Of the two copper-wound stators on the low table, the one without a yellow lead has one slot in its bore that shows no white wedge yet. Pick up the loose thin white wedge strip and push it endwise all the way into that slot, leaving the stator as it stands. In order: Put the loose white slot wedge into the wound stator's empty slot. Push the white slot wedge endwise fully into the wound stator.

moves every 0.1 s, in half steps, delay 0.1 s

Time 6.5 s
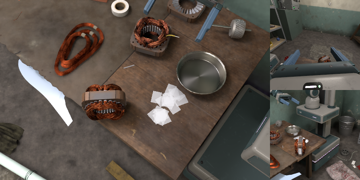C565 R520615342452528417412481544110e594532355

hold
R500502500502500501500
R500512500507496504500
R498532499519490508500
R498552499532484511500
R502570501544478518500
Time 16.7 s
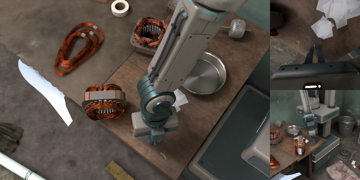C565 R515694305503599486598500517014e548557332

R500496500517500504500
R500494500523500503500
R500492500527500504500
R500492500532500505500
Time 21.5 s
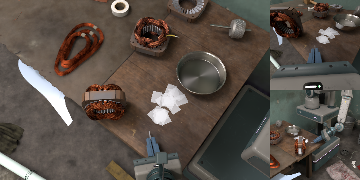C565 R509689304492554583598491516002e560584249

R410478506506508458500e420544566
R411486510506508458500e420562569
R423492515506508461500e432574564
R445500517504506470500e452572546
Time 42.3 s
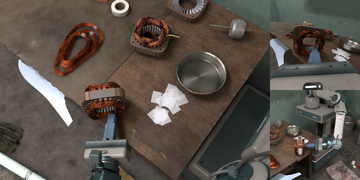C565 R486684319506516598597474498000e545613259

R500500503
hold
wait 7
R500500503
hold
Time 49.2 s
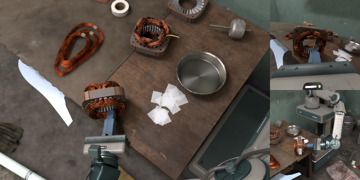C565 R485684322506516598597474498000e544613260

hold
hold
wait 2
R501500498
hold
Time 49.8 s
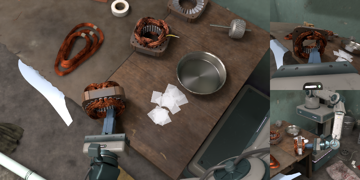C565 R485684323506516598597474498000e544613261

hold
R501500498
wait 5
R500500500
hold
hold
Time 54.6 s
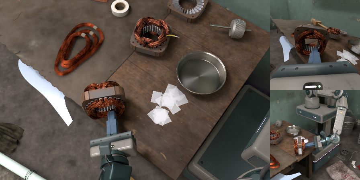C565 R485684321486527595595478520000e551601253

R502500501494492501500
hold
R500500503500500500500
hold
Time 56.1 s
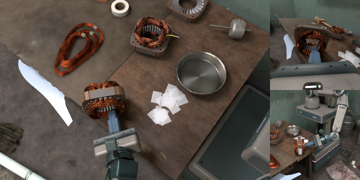C565 R485684321482530594595479525000e552600252

hold
hold
hold
R502500501
hold
R500500503
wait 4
R499500504
hold
hold
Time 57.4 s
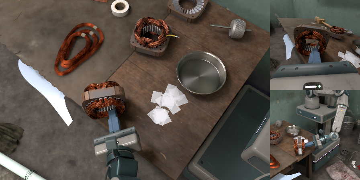C565 R486684322482530594595479525000e552600252

hold
hold
hold
hold
hold
R499500504
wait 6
R500500503
hold
hold
hold
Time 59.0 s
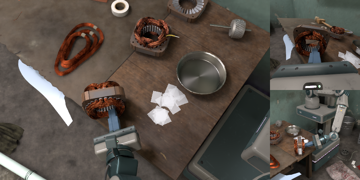C565 R485684322482530594595479525000e551600253

R499498504
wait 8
R499500504
hold
hold
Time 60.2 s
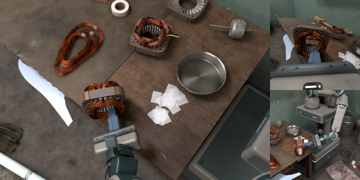C565 R485684323482530594595479525000e551600253

hold
hold
hold
hold
R499500504
hold
hold
hold
hold
hold
R499500504
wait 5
R499500504
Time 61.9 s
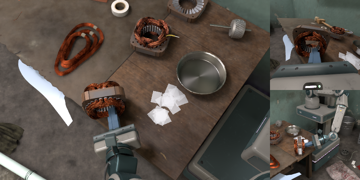C565 R485684324482530594595479525000e551600253

hold
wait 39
R500500503
hold
hold
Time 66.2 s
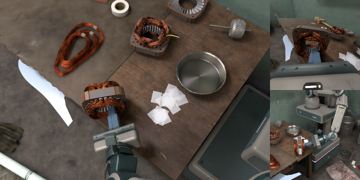C565 R485684324481530594595479525000e551600253

hold
R500500503
hold
R499500504
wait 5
R500500503
hold
hold
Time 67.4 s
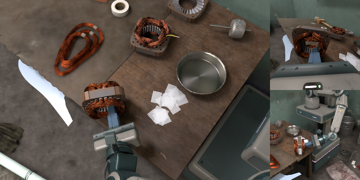C565 R485684325482530594595479525000e551600253

R500500503
hold
R499500504
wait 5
R500500503
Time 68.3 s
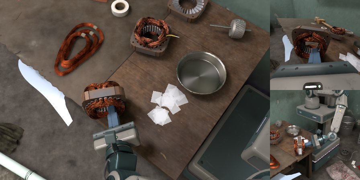C565 R485684325482530594595479525000e551600254

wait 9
R501498496
R500498487
R500498472
R503496458500500500540
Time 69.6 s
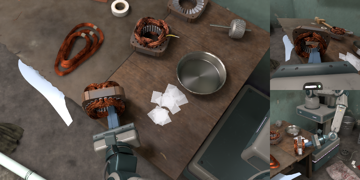C565 R485684322482530594595479525000e551600253

R507490444500500500540
R509484435500500500540
R512478435500500500540
R513474440500500500540
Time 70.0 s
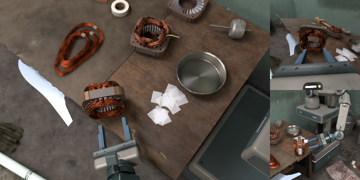C565 R487681309481530594595479525080e555597249

R510476454500500500530
R505480468e516492487
R501490486
R501496496
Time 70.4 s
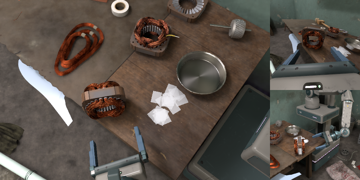C565 R488677302481530594594479525110e558594247

R500500500
hold
hold
hold
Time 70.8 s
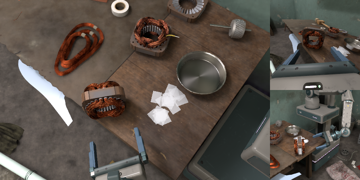C565 R488677302481530594594479525110e559594247

hold
hold
hold
hold
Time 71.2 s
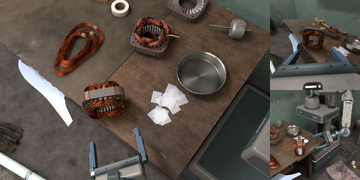C565 R488677302481530594595479525110e559594247

done
